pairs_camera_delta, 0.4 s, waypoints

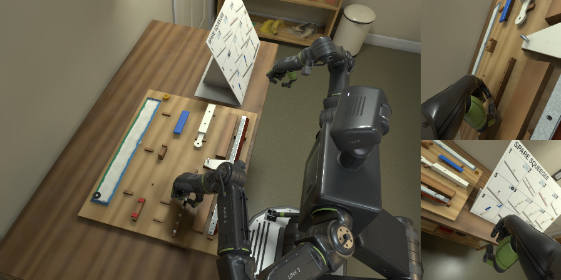R 258 -206 1249, -4 61 79, -89 -38 25, 7, tips 17 31 106, 18 63 108, 6 43 74, -10 40 66, -22 39 60. L -79 184 1001, -30 78 56, 77 54 -34, 5, tips 17 -32 106, 18 -62 108, 7 -43 74, -10 -40 66, -22 -39 59. Base. Camera 945, 4 -61 -79

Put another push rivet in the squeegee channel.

R: grip=+1 thumb thumb_x=+0 thumb_y=+0 thumb_z=+0 index index_x=+0 index_y=+0 index_z=+0 middle middle_x=+0 middle_y=+0 middle_z=+0 ring ring_x=+0 ring_y=+0 ring_z=+0 little little_x=+0 little_y=+0 little_z=-1 | L: position x=+0 y=+0 z=+0 grip=-5 thumb thumb_x=+0 thumb_y=-5 thumb_z=+0 index index_x=+1 index_y=+8 index_z=+0 middle middle_x=+0 middle_y=+0 middle_z=+0 ring ring_x=+0 ring_y=+0 ring_z=+0 little little_x=+1 little_y=+0 little_z=-1 | base forward=+0 left=+0 turn_left=+0.0
